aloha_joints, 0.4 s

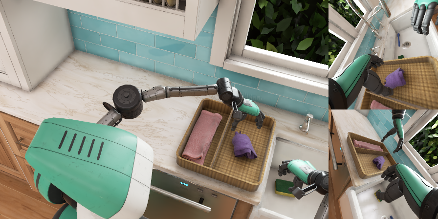R joints 63 52 -27 80 96 -86 -43, 562 -299 1064, 9 15 -99, 48 86 17, 44, tips 15 17 124, 21 77 125, 4 76 126, -12 77 121, -27 79 109. L joints 114 6 -101 53 105 -55 7, 649 -73 1096, 3 -3 -100, -77 64 -4, 85, tips 15 3 124, 21 -97 125, 4 -96 125, -12 -97 122, -28 -98 106. Torso joints 254. Base. Camera -180 -380 2030, 52 46 -72, 68 -74 2
[1.993, 0.108, -1.765, 0.919, 1.836, -0.952, 0.122, 0.88, 0.015, 0.003, 0.124, 0.021, -0.097, 0.125, 0.004, -0.096, 0.125, -0.012, -0.097, 0.122, -0.028, -0.098, 0.106, 1.102, 0.916, -0.463, 1.404, 1.672, -1.509, -0.756, 0.46, 0.015, 0.017, 0.124, 0.021, 0.077, 0.125, 0.004, 0.076, 0.126, -0.012, 0.077, 0.121, -0.027, 0.079, 0.109, 0.254, 0.000, 0.000, 0.000]

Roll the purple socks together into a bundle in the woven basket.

[2.005, 0.114, -1.756, 0.928, 1.837, -0.969, 0.127, 0.88, 0.015, 0.003, 0.124, 0.021, -0.096, 0.126, 0.004, -0.097, 0.125, -0.012, -0.097, 0.122, -0.027, -0.098, 0.106, 1.102, 0.917, -0.462, 1.406, 1.672, -1.509, -0.755, 0.46, 0.015, 0.017, 0.124, 0.021, 0.077, 0.125, 0.004, 0.077, 0.125, -0.012, 0.077, 0.121, -0.027, 0.079, 0.109, 0.254, 0.000, 0.000, 0.000]
